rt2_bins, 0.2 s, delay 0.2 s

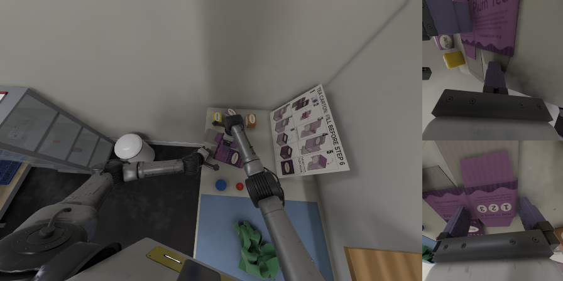R 566 37 23, -9 0 -100, 100 -2 -9, 94. L 462 122 16, 73 -24 -64, -60 23 -77, 0. Head 20 66. Camera 216 20 779, 38 14 -92, 34 -94 0

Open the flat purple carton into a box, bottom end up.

0 124 128 127 128 128 126 0 128 128 127 128 128 128 255 128 128
